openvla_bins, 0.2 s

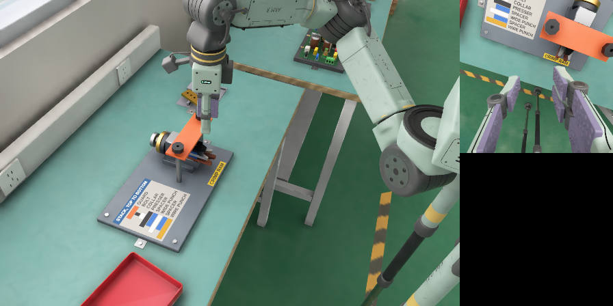R -48 -74 837, -6 70 71, 4 -71 70, 42. Base. Camera 806, 6 -70 -71

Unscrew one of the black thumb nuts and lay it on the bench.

118 130 139 123 185 185 89 128 128 128
